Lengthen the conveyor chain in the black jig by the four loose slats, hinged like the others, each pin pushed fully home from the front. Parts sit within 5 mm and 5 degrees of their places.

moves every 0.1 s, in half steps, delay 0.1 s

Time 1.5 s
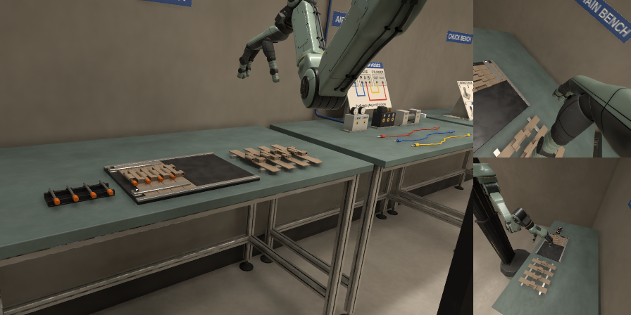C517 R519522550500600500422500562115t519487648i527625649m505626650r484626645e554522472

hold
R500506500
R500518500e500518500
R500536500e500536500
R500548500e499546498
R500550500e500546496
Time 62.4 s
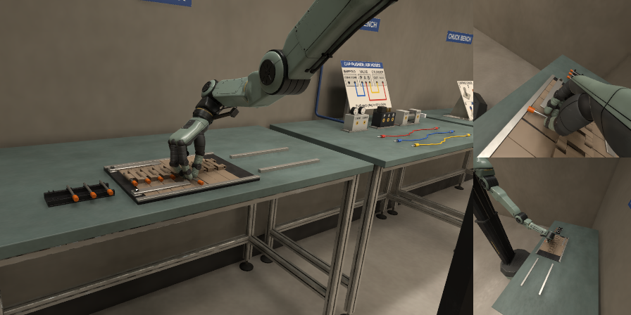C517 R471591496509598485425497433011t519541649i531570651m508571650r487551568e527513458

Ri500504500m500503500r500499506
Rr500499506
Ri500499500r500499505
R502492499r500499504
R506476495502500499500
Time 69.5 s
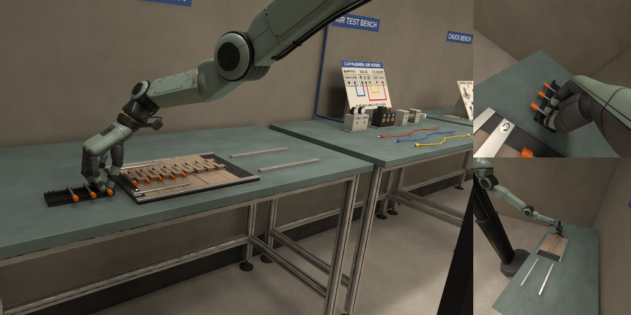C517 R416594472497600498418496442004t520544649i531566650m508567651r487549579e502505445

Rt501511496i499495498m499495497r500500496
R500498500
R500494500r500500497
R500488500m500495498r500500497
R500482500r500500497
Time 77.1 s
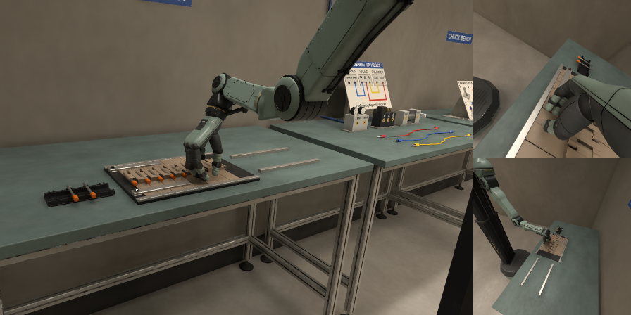C517 R482591501522597498421517441019t520537648i531575650m509575649r487548579e533522451

R490500512
R495498504
R497498504
hold
hold
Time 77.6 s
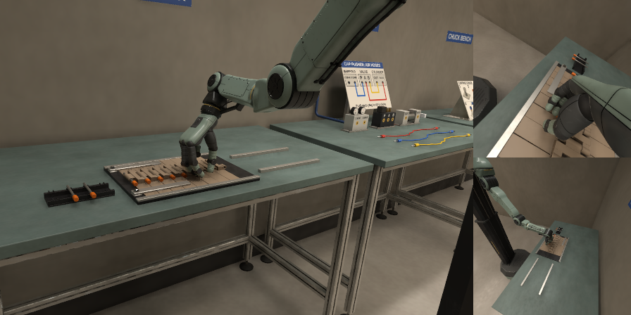C517 R480590503522598498421517441019t520537648i531575650m509575650r487548579e532520453

hold
R502492499
R503484496
R503472496
R501466497
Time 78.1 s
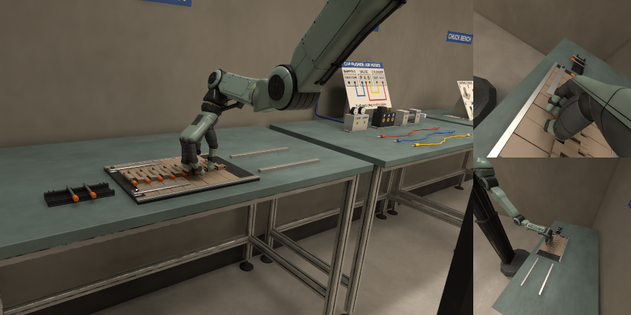C517 R481587503522598499421517442019t520537648i531575650m509576650r487548579e532521452

R502478499
hold
R500500500499500498500
hold
hold
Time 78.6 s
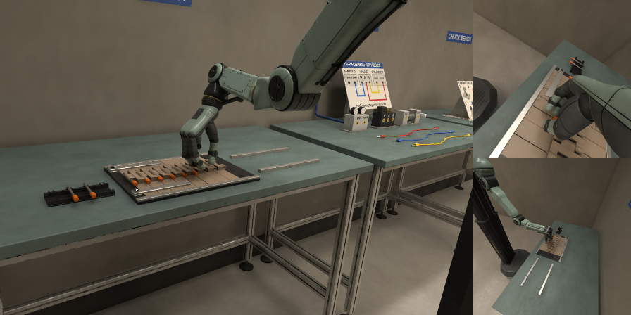C517 R481584503522598499421517441019t520537648i531575650m509576650r487548579e532521452

R499498498
Re501516497
Re502530499
Re500532500
R501500502e500526500
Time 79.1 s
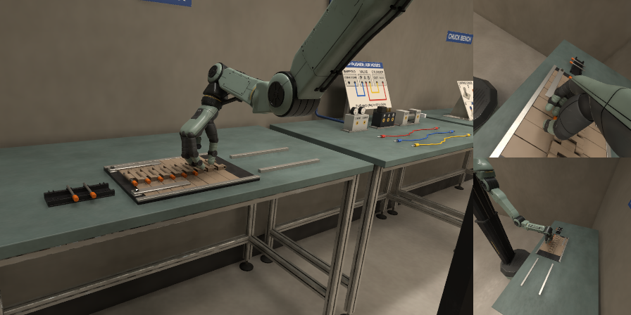C517 R481584503522598499421517441019t520537648i531575650m509576650r487548579e532526451

Re500518500
hold
hold
hold
hold
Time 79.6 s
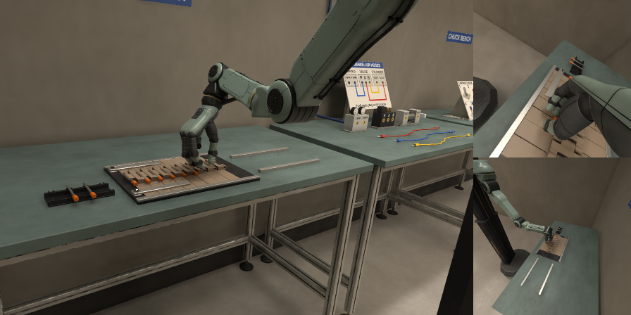C517 R481584503522598499421517441019t520537648i531575650m509576650r487548579e532528452

hold
R479500488501500502500
R455500475
R433500464500500504500
R419500457499500507500
R413500454500500509500
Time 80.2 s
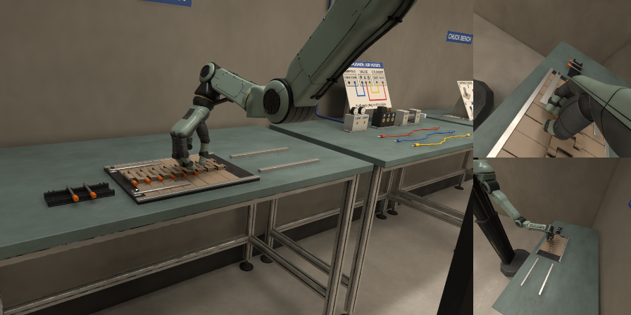C517 R472584498520598499420516442019t520537648i531575650m509576650r487548579e529528450

R413500454501500511500
R413500454499502512500
R413498454499502512500
R413498454501500511500
R413500454499500512500
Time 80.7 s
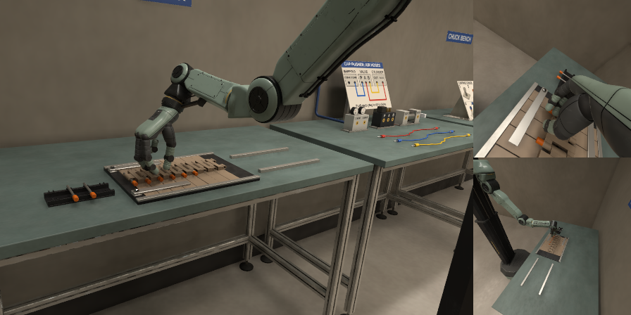C517 R448584486512599498419509442019t520537648i531575650m509576650r487548579e520526445

R413500454500502513500
R414500455502502513500
R414498455501500511500
R413498454499500512500
R411500455499502512500
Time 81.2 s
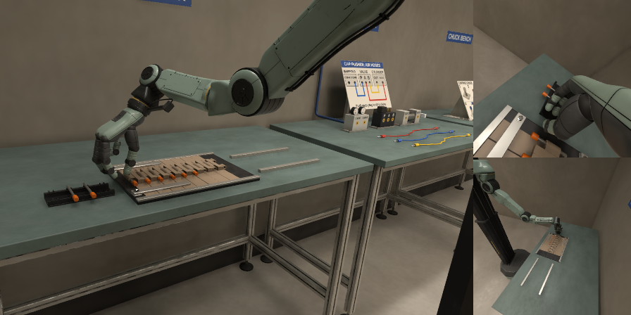C517 R421584471502600498419501442019t520537648i531575650m509576650r487548579e507520441

R416502456500502509500
R434506465
R455510477
R480508490
R495502498
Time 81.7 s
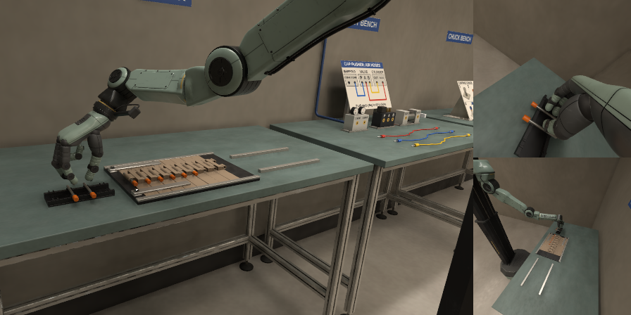C517 R403586462498600498418497443019t520537648i531575650m509576650r487548579e497511439

hold
hold
R511506508501498502500
R521514516
R522520518
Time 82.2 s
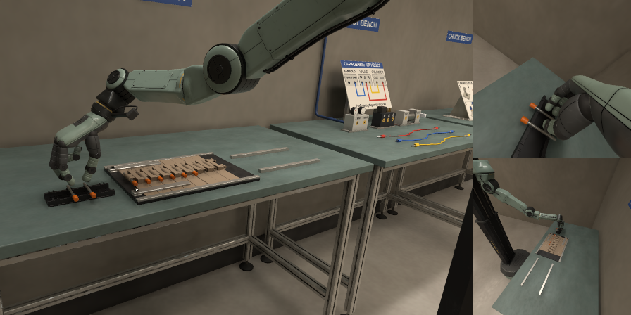C517 R404587463497600498419497442019t520537648i531575650m509576650r487548579e499513440

R516522514
R511524508
R505522502
R500516500
R499510498
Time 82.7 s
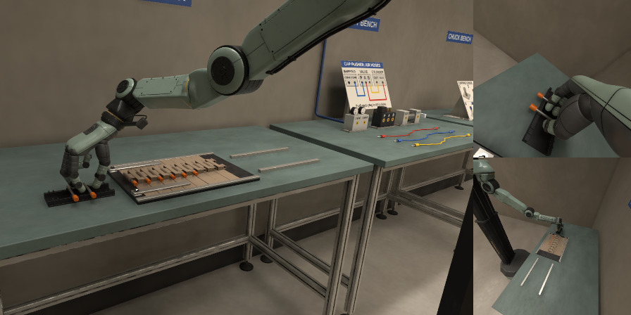C517 R408593466497600498419496442019t520537648i531575650m509576650r487548579e498511442

hold
R500500500
hold
hold
Rt499502500i500497500m500497500
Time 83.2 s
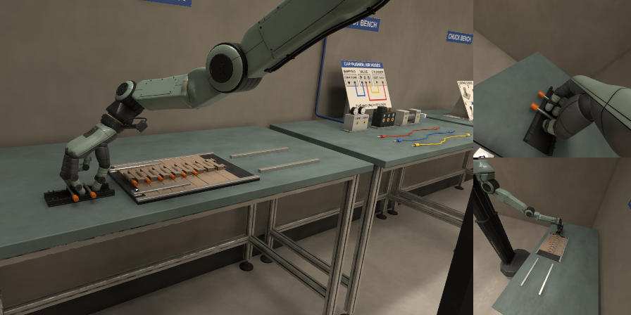C517 R408594466497600498419497442019t520537648i531575650m509575649r487548579e498511442

R500500500t499504500i500495500m500496500
Rm500496500
Rt500503500i500495500m500495500
Rt500503500i500495500m500496500
Rt500503500i500495500m500495500
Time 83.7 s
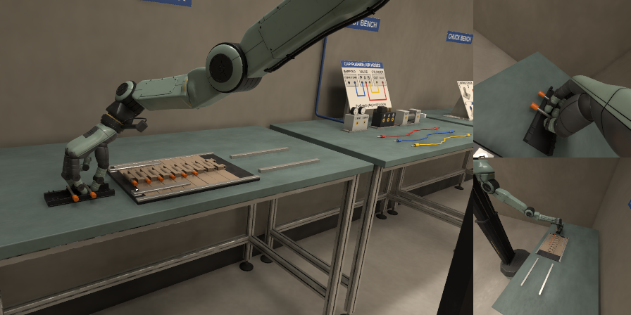C517 R408594466497600498419497442008t519542648i531568650m509569650r487548579e498511442

Rt500503500i500495500m500495500
Rt500504500i499495500m500495500
Rt500501500i499499500m499500500
Rt501505498i499498498m499499498r500500499
Rt501509497i499496498m499497498r500500496
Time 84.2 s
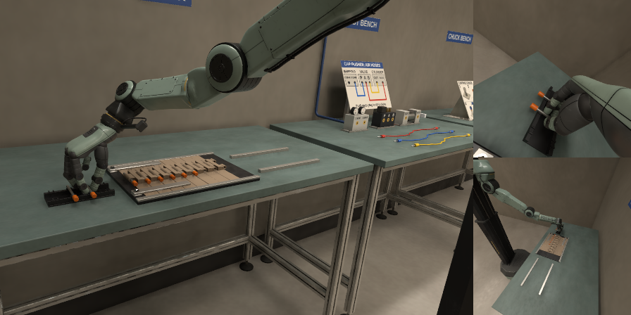C517 R408594466497600498419497442004t519543649i531566650m508566650r487548579e498511442

Rt501510497i499495498m500496498
R500498500r500500496
R500494500i499494498m500495498r500500497
R500488500r500500497
R500482500r500501497
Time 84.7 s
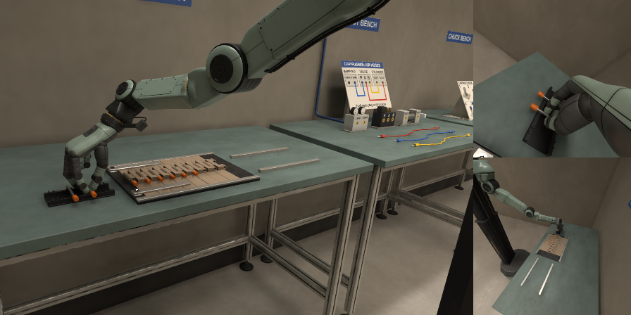C517 R407593466497600498419497442002t519544648i531565650m508566649r487548574e498511442

R502480499
R502482499i499495498r500501497
R500488500
Rr500501497
hold
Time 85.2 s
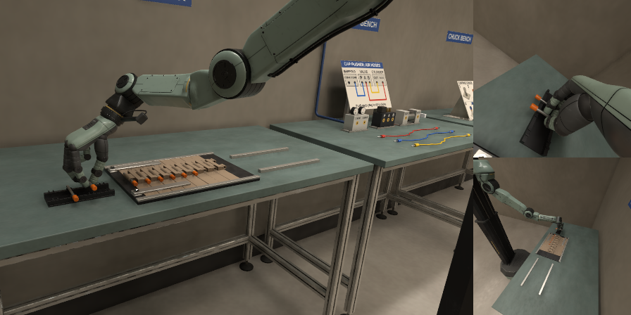C517 R408589466497600498419497442002t519544648i531565650m508566650r487550568e500514441

hold
Rr500502499
R500494500
R500480500e498482501
R500466500e498462501
R500458500e498452501
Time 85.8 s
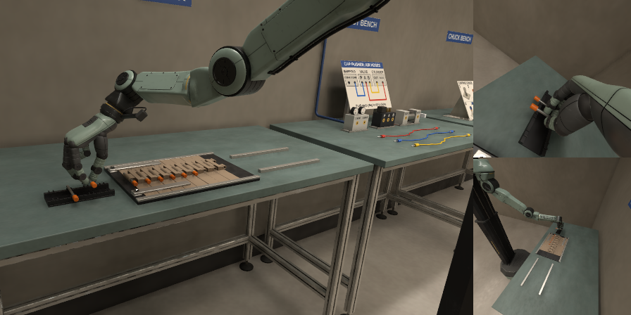C517 R407584466497600498419497442002t519544648i531565650m508566650r487552567e500510441

R502462499e498458501
R502472499e498474501
hold
hold
R523502511499500498500
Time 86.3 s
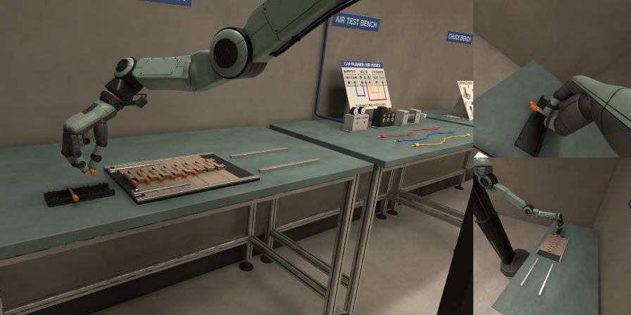C517 R408579466497600498419497442002t519544648i531565650m508566650r487552567e500504441

R550502525
R575504535496500497500
R589502541
R595504545496502495500
R595506545495502494500
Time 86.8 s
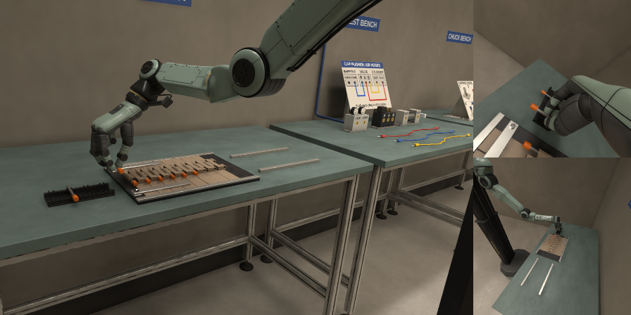C517 R428580475499600496418497443002t519544648i531565650m508566650r487552567e514515442

R595506545495500494500
R595506545495500494500
R595506545495502494500
R595506545495502494500
R595504545496500493500
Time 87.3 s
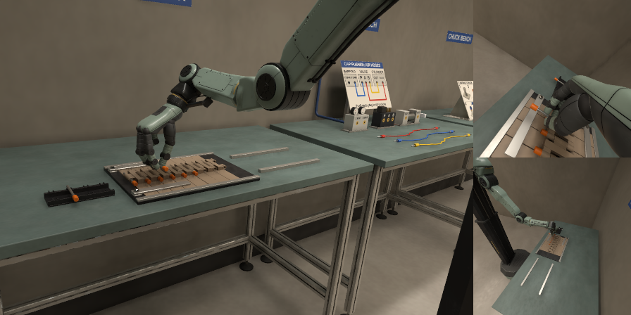C517 R454581487503600491417498444002t519544648i531565650m508565650r487552567e527520445

R595504545496500493500
R596506546495500494500
R594506547496500495500
R593512544497500495500
R584522539497500495500
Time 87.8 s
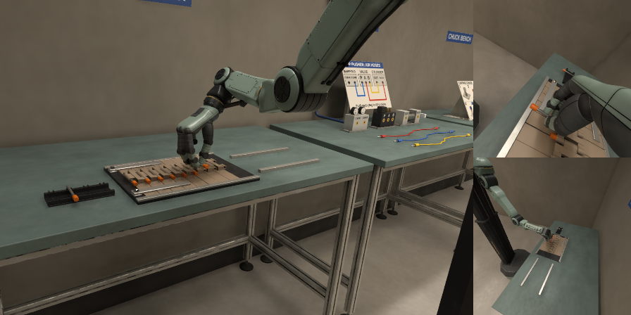C517 R480583499507599488417499444002t519544648i531565650m508565650r487552567e537521450

R553538525
R520546510
R503532501
R498510501
hold
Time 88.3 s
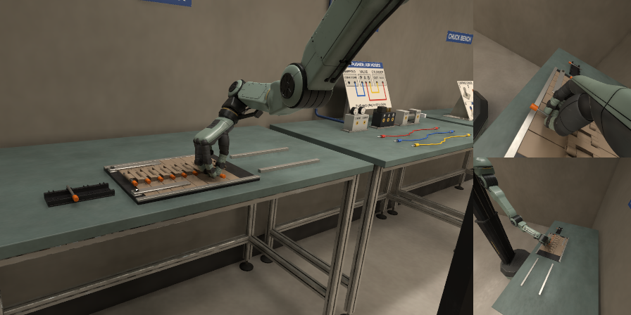C517 R488591502508599487417500444002t519544648i531565650m508565650r487552567e539519454

hold
R499500507500496500500
R497502512499490498500
R493500512
R492500511500498500500
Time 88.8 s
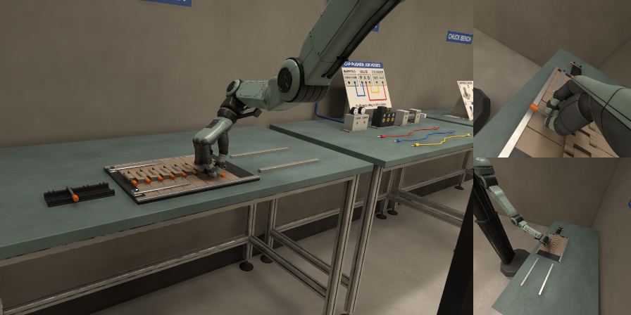C517 R487592504510599487420500441002t519544648i531565650m508565650r487552567e537515458

R495500507
R495498507
R495500507
R493500508
hold
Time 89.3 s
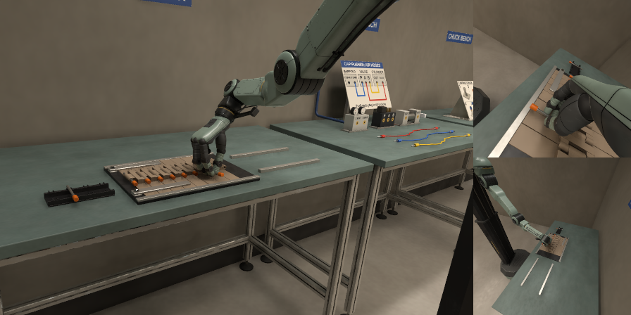C517 R485592506510599487420500440002t519544648i531565650m508565650r487552567e535512461

R499500503
hold
hold
hold
hold
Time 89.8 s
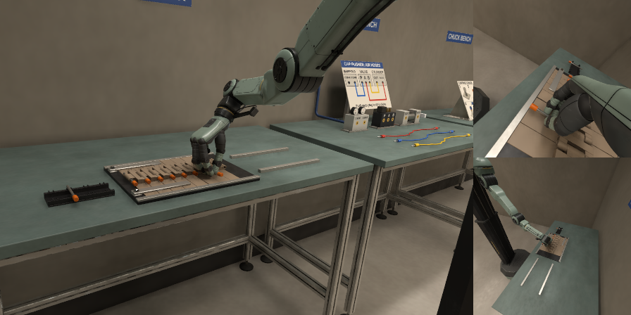C517 R485592507509599487420500440002t519544648i531565650m508565650r487552567e535511461

Rt500505498i499498499m500498499
Rt499500500i500499500m500499500
Rt500499500i500501500m500501500
hold
Rt500499500i500501500m500501500
Rt500499500i500501500m500501500
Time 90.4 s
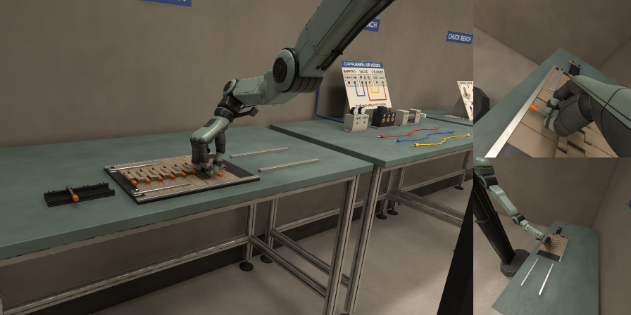C517 R485592507509599487420500440005t519543649i531566650m508567650r487552567e535511461

Rt500495500i500505500m500505500r500500501
Rt500494500i500509500m500508500r500498505
Rt500496500r500498506
Rr500499506
Rr500499506
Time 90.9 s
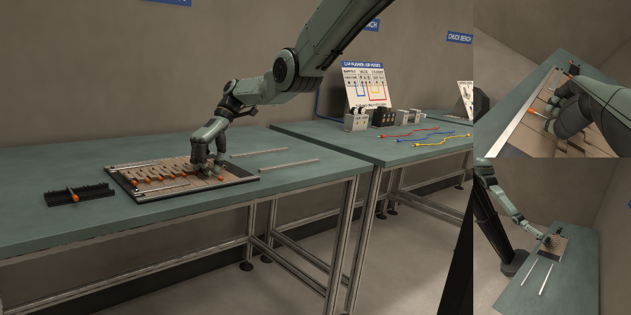C517 R485592507509599487420500441018t519537649i531574650m508574650r487550571e535511461

Ri499500500r500499506
R501490497r500498505
R505474496502500499500
R515472486505500496500
R532484471507500492500
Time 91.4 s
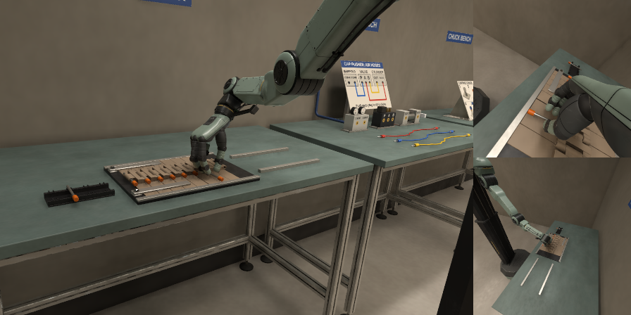C517 R486588506510599489420501440019t519537649i530575650m508575650r487548580e537516457

R542496459506500490500
R550500453508500489500
R556500450511500486500
R549510458509500487500
R528524475505500491500
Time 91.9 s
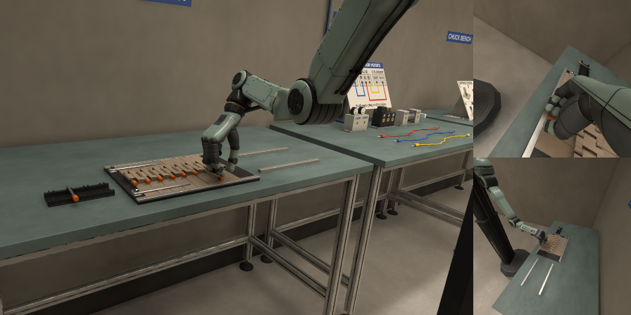C517 R499587495519598498420514441019t519537649i530575650m508575650r487548580e545530439

R510524493
R496510506
R487502515
R482500518
R475498526
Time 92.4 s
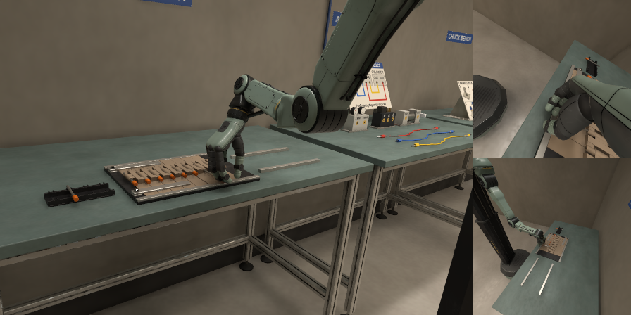C517 R500590495522598498421517441019t519537649i530575650m508575650r487548580e544528441

R465500537
R459500549
R461502552
R469500542
R481498525
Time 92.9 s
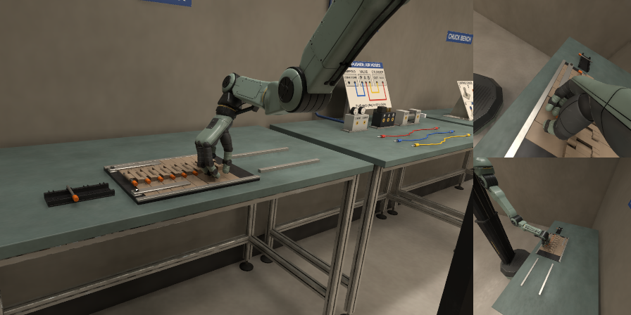C517 R490591507523597498421517441019t519537649i530575650m508575650r487548580e536517455

R492498511
R496498506
hold
hold
hold
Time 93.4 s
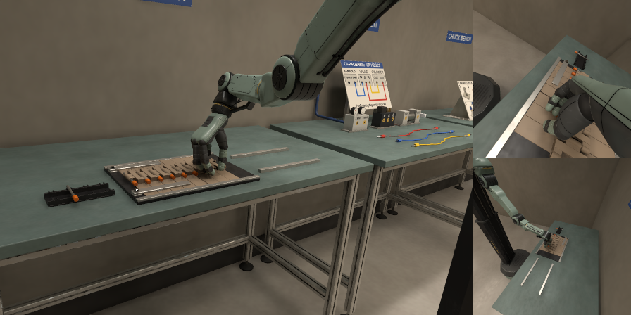C517 R488591509522597498421517441019t519537649i530575650m509575650r487548580e535515457

R501492497
R503484496
R503472496
R501466497
R500476500
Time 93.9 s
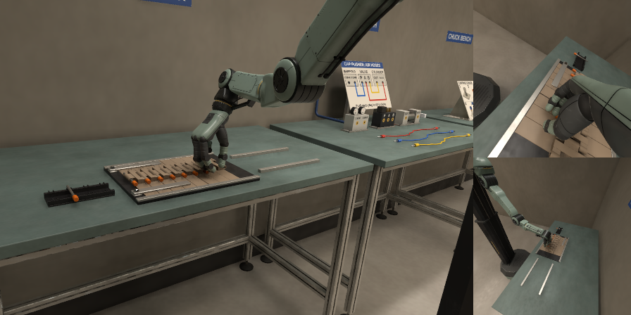C517 R489586509522598499421517441019t519537649i530575650m508575650r487548580e536517455

hold
hold
hold
hold
R500498500e499510498
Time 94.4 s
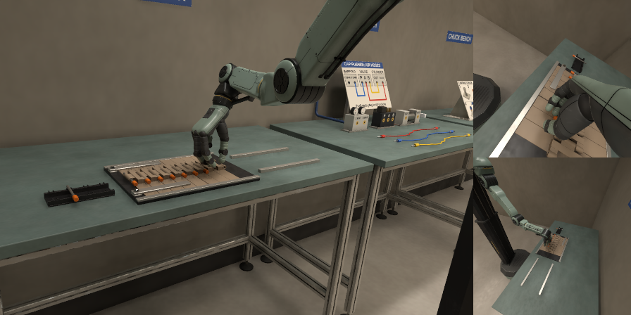C517 R489584509522598498421517441019t519537649i530575650m508575650r487548580e535517455

Re501520497
Re501528497
Re499530498
Re500534500
Re498536501
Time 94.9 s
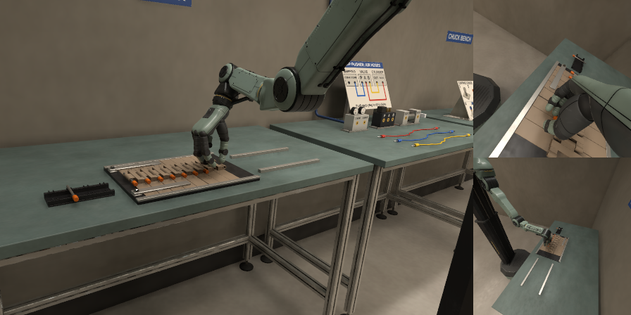C517 R489584509522598499421517442019t519537649i530575650m508575650r487548580e536524455

Re498536501
Re499532503
Re499528503
R500502500e499522503
Re498516501
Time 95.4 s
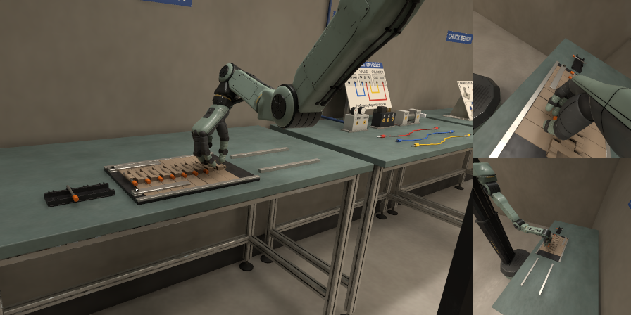C517 R489584509522598499421517441019t519537649i530575650m508575650r487548580e535532455

hold
hold
hold
hold
hold
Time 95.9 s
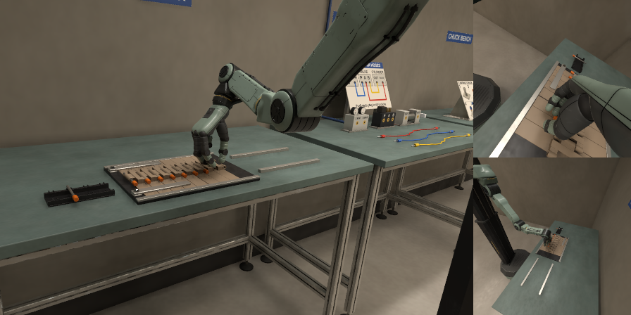C517 R489584509522598499421517441019t519537649i530575650m508575650r487548580e535534455

R475500485501500502500
R448500472
R426500458500500504500
R412500452499500507500
R407500447499500507500
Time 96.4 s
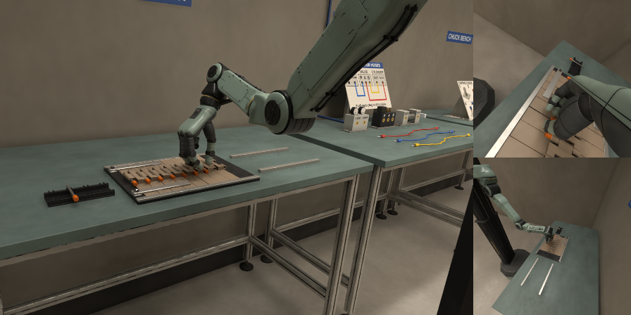C517 R474584500519598498420515441019t519537649i530575650m508575650r487548580e530534451

R407498447500500509500
R407498447500502509500
R407500447500502509500
R407500447501500511500
R407500447499500512500
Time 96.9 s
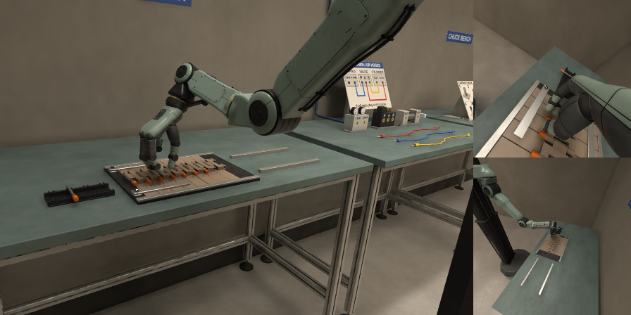C517 R448584486512599499419509442019t519537649i530575650m508575650r487548580e520533445

R406500448499502512500
R406500448501502511500
R407500447501500511500
R407500447501500511500
R407500450501502511500
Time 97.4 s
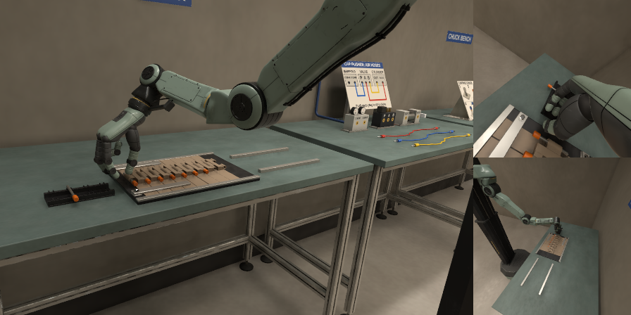C517 R424584473505600498419503442019t519537649i530575650m508575650r487548580e511530441

R407498450500502509500
R406498448500500509500
R408500449500500509500
R428508462
R452512475
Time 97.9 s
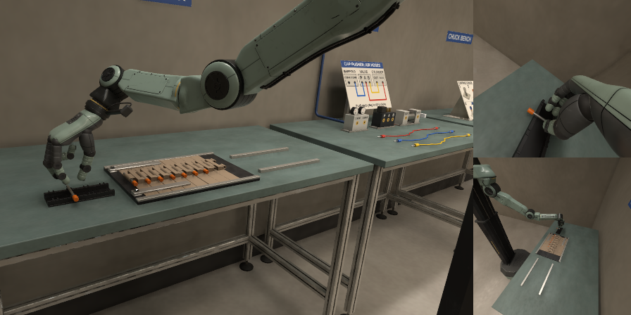C517 R397585458499600498418498443019t519537649i530575650m508575650r487548580e493516438

R476508487
R492502497
hold
hold
R512506510
